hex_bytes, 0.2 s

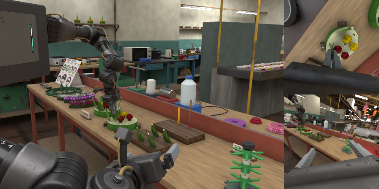R 25 275 564, 37 7 93, 88 -35 -33, 110. L -150 418 1379, 12 96 26, 39 -29 87, 6. Camera 1397, 0 23 97, 100 -1 0

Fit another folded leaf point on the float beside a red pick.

8008007FF8008008000007FB7FD804800800800F1D
